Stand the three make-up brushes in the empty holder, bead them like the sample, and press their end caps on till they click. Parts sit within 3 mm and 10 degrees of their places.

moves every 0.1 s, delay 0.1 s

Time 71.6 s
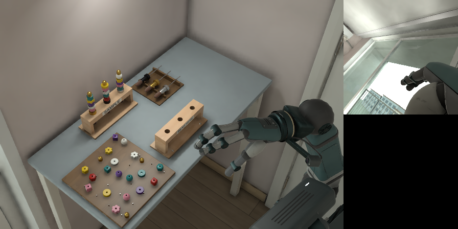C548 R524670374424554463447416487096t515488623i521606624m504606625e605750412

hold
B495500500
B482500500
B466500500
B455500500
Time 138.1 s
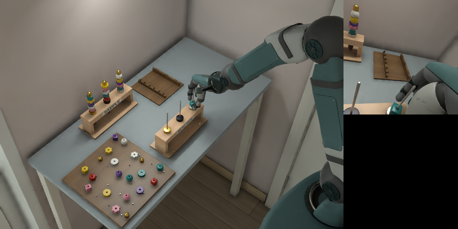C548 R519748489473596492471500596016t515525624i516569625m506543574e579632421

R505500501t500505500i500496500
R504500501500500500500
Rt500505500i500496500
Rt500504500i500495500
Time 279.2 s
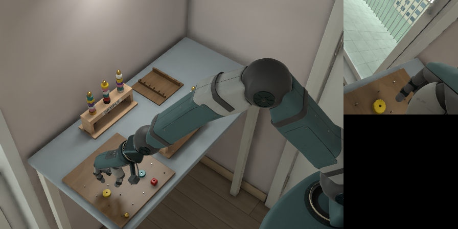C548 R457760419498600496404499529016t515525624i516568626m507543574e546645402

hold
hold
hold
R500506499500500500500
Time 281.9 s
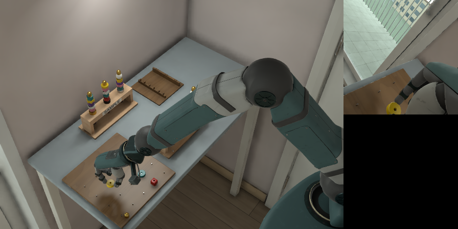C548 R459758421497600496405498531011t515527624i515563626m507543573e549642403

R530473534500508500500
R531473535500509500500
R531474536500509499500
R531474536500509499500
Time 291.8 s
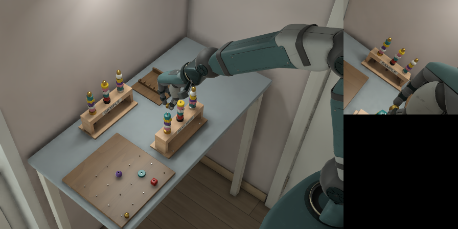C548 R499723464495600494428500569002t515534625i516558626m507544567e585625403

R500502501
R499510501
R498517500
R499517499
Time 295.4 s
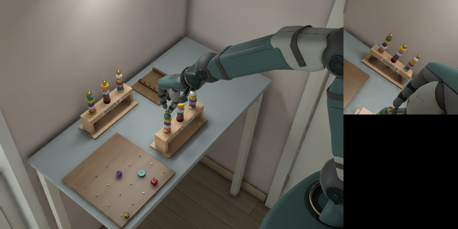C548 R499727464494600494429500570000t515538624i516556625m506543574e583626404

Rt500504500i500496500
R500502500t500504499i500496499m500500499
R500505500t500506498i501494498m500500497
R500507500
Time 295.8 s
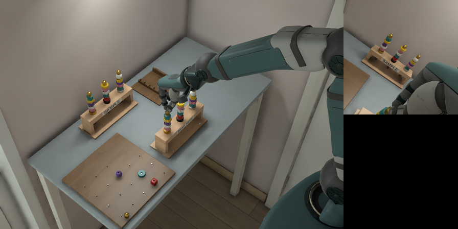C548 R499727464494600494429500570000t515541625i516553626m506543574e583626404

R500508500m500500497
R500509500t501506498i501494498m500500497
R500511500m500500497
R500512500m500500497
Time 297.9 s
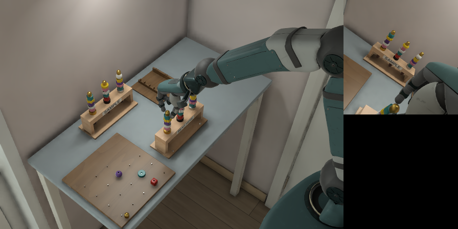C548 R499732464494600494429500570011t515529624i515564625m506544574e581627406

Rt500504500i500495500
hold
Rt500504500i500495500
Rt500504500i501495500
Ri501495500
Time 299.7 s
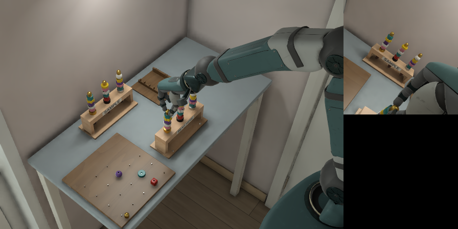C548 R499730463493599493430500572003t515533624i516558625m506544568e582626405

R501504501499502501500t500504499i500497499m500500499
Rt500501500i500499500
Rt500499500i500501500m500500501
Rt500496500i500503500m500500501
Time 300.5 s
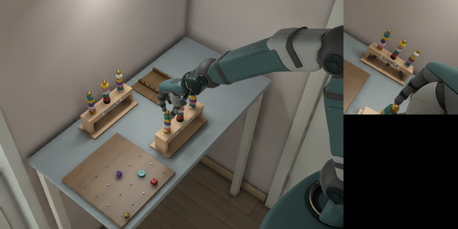C548 R499731464490599491433500575011t515528625i515563626m506544569e581626406

Rt500501500m500500502
Ri500501500
Rm500500502
Rm500500502
Rm500500502
Rm500500502
hold
R500499500t500495500i500505500
R500492500m500499501
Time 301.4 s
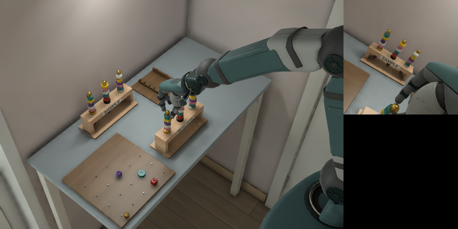C548 R499731464490599491433500575011t515529625i515565626m507544573e581626406

R502486502501500500500
R506486507502499498500
R510492514503497496500
R515501521505496495500
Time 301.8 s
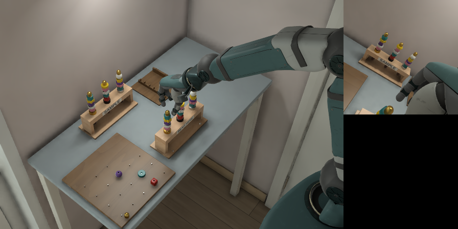C548 R500727465491599492433500574017t515524625i515569626m507543574e583626404

R519509525506495494500
R518512522505496495500
R513511517504497496500
R507513509
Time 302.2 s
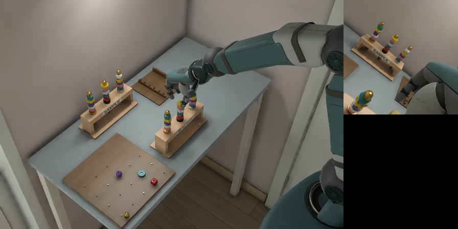C548 R506729473498600498429500570018t515524625i515570626m507543574e583626407

R503516504501499499500
R501519501
R500517500
R500511500
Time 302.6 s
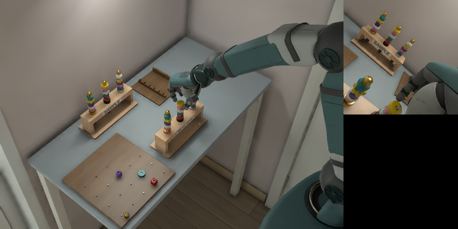C548 R508736476501600501427500569018t515524625i515570626m507543574e581628411

hold
hold
Rt500507500i500494500
hold
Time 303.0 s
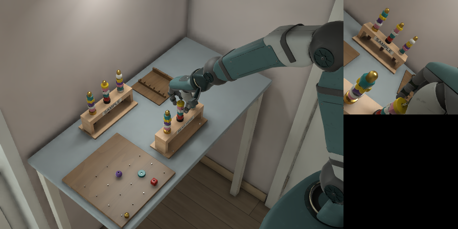C548 R508739476501600501427500569017t515524625i515570626m507543574e579629412

Rt500507500i500494500
Rt500505500i500494500
Rt500505500i500494500
Rt500505500i501494500
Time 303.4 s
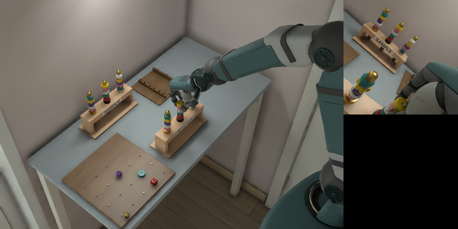C548 R508739476501600501427500569006t515532625i515562626m507543574e579629412

Rt500502499i500497499
Rt500505498i501494498m500500498
Ri501495498m500500497
R500499500t500507498i501494498m500500497
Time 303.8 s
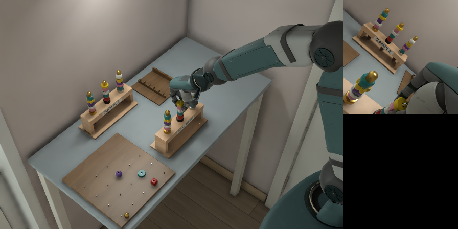C548 R508739476501600501427500569004t515532625i516560626m507543573e579628412

R500498500500499500500m500500497
R500498500503494497500
R499499499506489495500m500500497
R499500498508485494500
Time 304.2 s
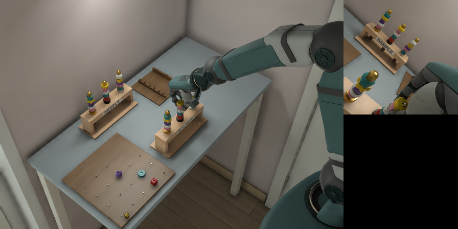C548 R508738476504600504424500564004t515533624i516560625m507543570e579628412

R499500498509485494500
R499500498509485494500
R500500498509487495500
R500500498506492497500
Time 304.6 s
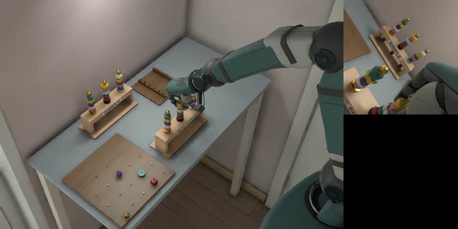C548 R508738476510598518412500547004t515533624i516560625m507544568e579628411

R500500499502497499500
hold
hold
R500501500
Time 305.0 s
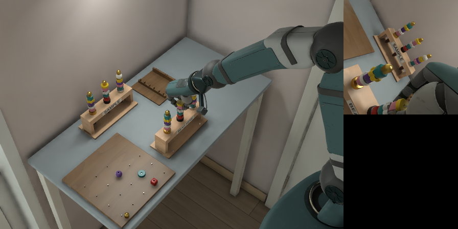C548 R508738476510597522409500542004t515533624i516560625m507543568e579628410

R500503500
hold
Rt502506499m500500499
R500500501497505502500
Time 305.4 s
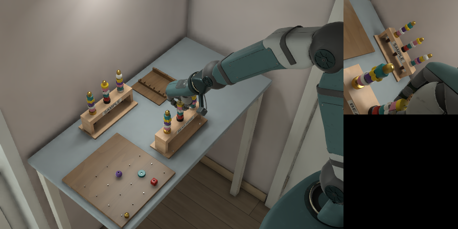C548 R508739476510597522409500542004t515533624i516560625m507543568e579628411

R500500501494510503500
R501500502492512504500
R501500502492513505500
R501500502493513505500
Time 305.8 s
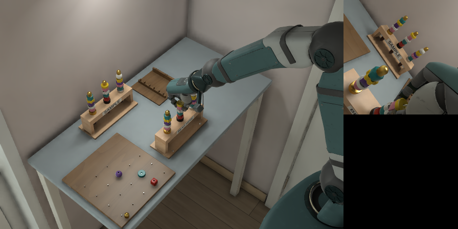C548 R508739476508599514415500552004t516533625i516560625m507544567e579628411

R502500502493512505500
R502500502494512505500
R501500502494512506500
hold
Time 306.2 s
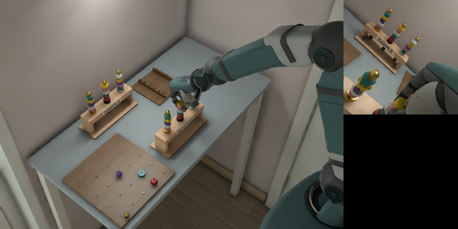C548 R508739476501600501427500568004t516533625i516560625m507544567e579629412

Rt500505499i500496499
R500500500500500500500t500502500i500499500
Rt500499500i500501500
Rt500497500i500503500
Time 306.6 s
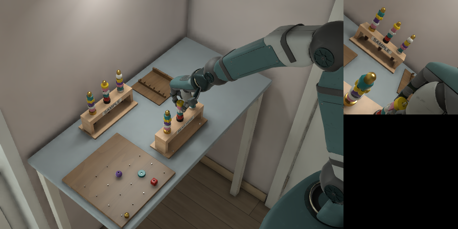C548 R508739476499600499430500571005t516532625i515560626m507544567e579629412

Rt500495500i500505500
Rt500490499i500510499m500500502
Rt500493500i500507500m500501504
hold
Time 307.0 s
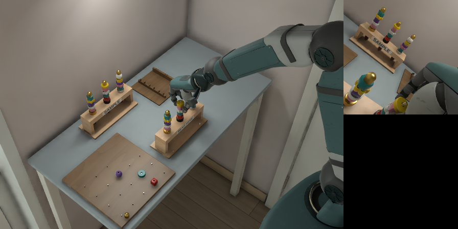C548 R508739476499600499430500571015t516526625i516567625m507543568e579629412

Rt499499500m499500505
Rm499500502
Rm500500502
Rm500500501
hold
Rm500500501
Rm500500501
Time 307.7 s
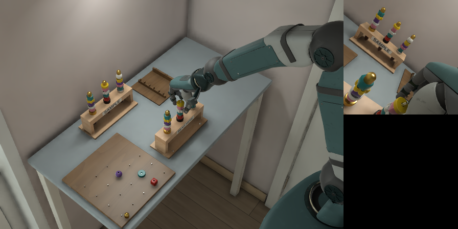C548 R508739476499600499430500571019t515523625i516570626m506544573e579629412

hold
R501504500499501500500
R501509500t500506500i499495500
hold
R500503500i500494500
Rt500505500i500494500
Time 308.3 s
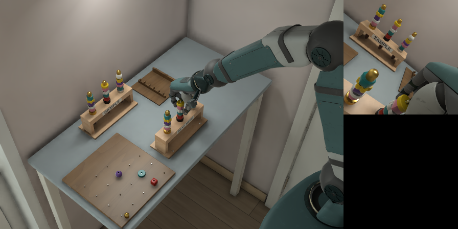C548 R508741476499600499430500572013t515527625i515567626m506544574e578629413

Rt500505500i501493500
Rt500502499i500496499m500500499
Rm500500498
hold
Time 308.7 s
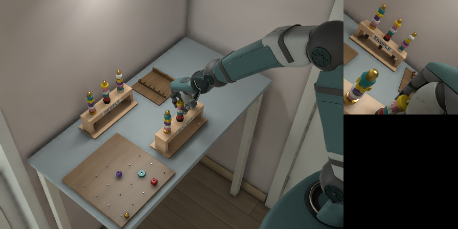C548 R508741476499600499430500572010t515529625i515564626m506544574e578629413

R500500500m500500498
hold
R500499500
hold
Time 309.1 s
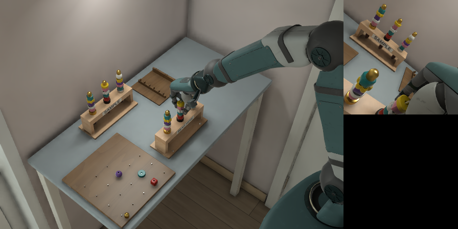C548 R509741476499600499430500572011t515528624i515563626m506544571e578629413

hold
R500500500498505503500
R501500501496510506500
R502500501495512507500
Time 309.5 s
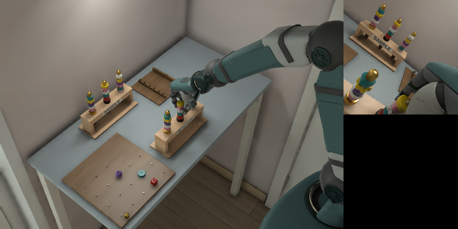C548 R508741476498600498432500573011t515528624i515563626m506544571e578629413

R502500501495512507500
R502500501495512507500
R502500501496511507500
R501501501497507504500
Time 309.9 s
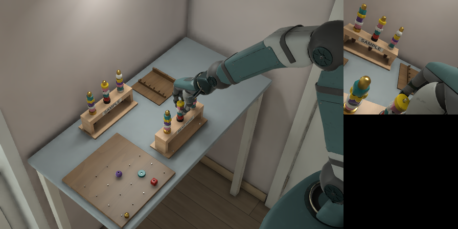C548 R509741476487599492446500584011t515528624i515563626m506544571e579629413

hold
hold
hold
Rt501502500i500499500m500500499
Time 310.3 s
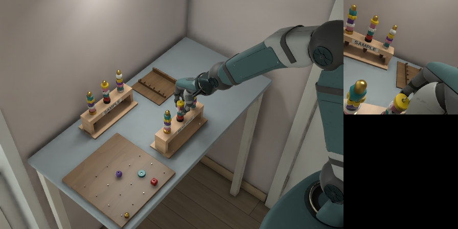C548 R509741476482598490451500587011t515528624i515563626m506544571e579629413

Rt500501500
Rt500499500i500501500m500500501
Rt500497500i500503500m500500501
Rt500495500i500505500
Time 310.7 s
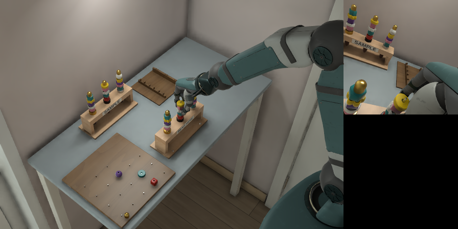C548 R509741476483598490451500587011t515528625i515564626m506544571e579629413

hold
Rt500499500i500504500m500500501
Rm500500502
R500499500i500501500
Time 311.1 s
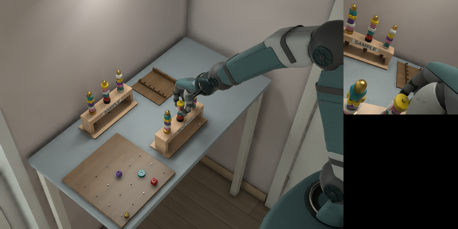C548 R509741476483598490451500587018t515523625i515569626m507544572e579629413

R501495500
R501491500
R500492500
Rm500500501
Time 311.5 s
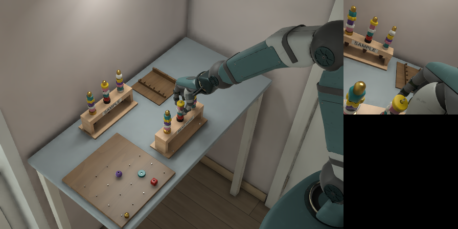C548 R509740476483598490451500587018t515524624i515570626m507544573e580628412

hold
Rt500506500i500493500
hold
Ri500493500
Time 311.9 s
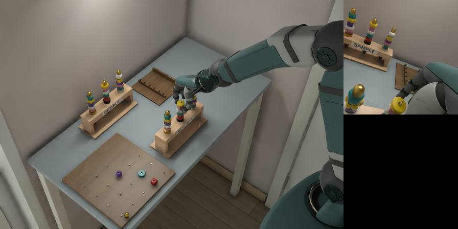C548 R509738476483598490451500587016t515525625i515569626m507544574e581628412

Rt500505500i500492500
Rt500504500i501493500
Rt500505500i501492500
Rt500502499i501495498
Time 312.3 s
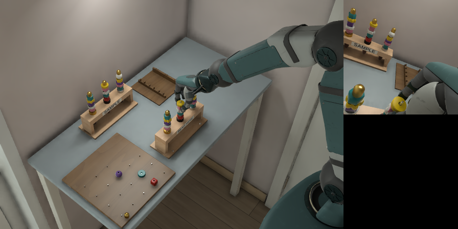C548 R509738476483598490451500587006t515531625i515560626m507544574e581628412

Rt501505498i501493497m500500497
hold
R500499500i501495498m500500497
R500498500501499500500m500500497
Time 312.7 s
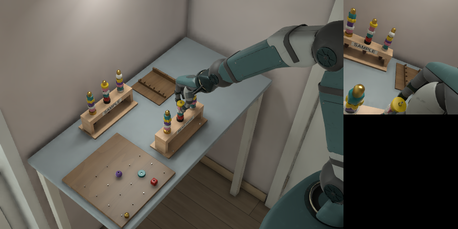C548 R509738476483598490451500587005t515531624i516558626m507544572e581628412

R499498500503494497500
R499499499504489493500m500500497
R498499499506485491500
R498499499507484491500
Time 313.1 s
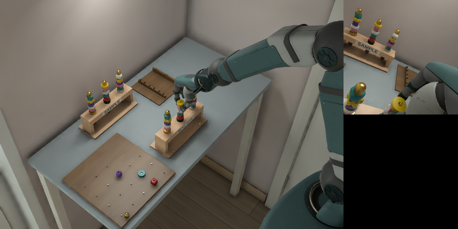C548 R509738476488599492444500583005t515531624i516558626m507544569e581628411

R498500499507485492500
R498500498506486493500
R499500498504491496500
hold
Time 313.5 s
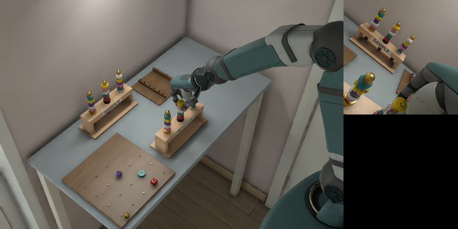C548 R508738476501600501428500569005t515531624i516558626m507544568e580628411

R500501500
Rt500504499i500497499
R500501500t500501500i500499500
R500501500500500500500t500499500i500501500
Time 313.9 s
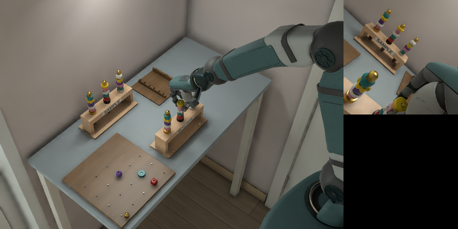C548 R508738476502600502426500567005t515531624i516558626m507544568e580628411

Rt500496500i500503500
Rt500495500i500505500
Rt500492500i499511500m500500502
Rt500496500i499508500
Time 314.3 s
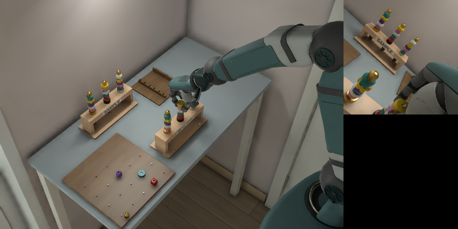C548 R508738476502600502426500567010t515528624i516561626m507544568e579628412

Rm500501503
Rm500500502
Rm500500502
Rm499500502
hold
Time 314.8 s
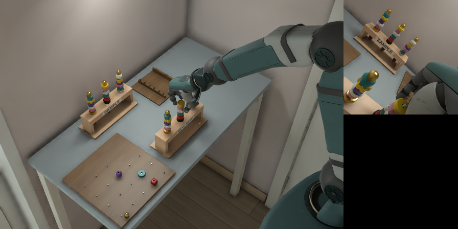C548 R508738476502600502426500567018t515524624i515569626m506544572e579628412

Rm500500502
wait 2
R500489500m500499501
R499478498t500505500i500495500
R496471489499501502500t500504500i500495499
R491472479498502504500t500504500i500496500
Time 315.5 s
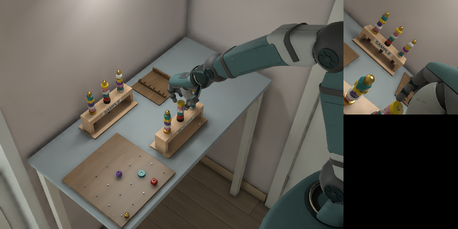C548 R508734476502600502426500567016t515525624i515569626m507543574e581627410

R486478467496503507500t500503499i500495499m500500499
R481486457495503509500t500499500i500501500m500501500
R479500453494503510500t500501500i500501500
R479513453493502510500i500501500m500500501
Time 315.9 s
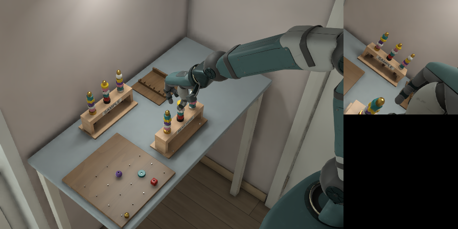C548 R503725463492600498428496569009t515529624i515563625m507543574e587624401

R479523455493502509500t500501500
R480528456493501509500
R481530456492501508500
R481530456492501508500
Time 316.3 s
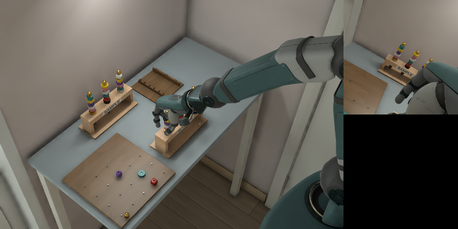C548 R494733445479597489431493572010t515529624i515565625m507543575e584625400

R480529456491501508500
R480529457491501508500
R481530457491500508500
R481530457491500508500
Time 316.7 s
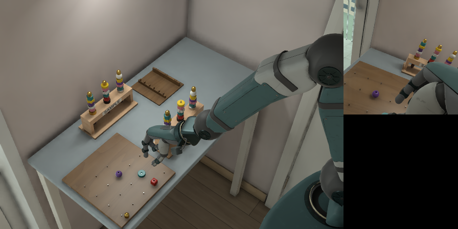C548 R486745427468592477433495574010t515529624i515565625m507543575e573628401

R481529457490500507500
R482528459490500507500
R485523466491500505500
R489517475493500504500
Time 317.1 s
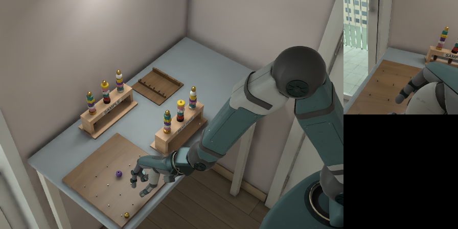C548 R478757410459585466433498574010t515529624i515565625m507543575e558635399

R494509486
hold
hold
hold
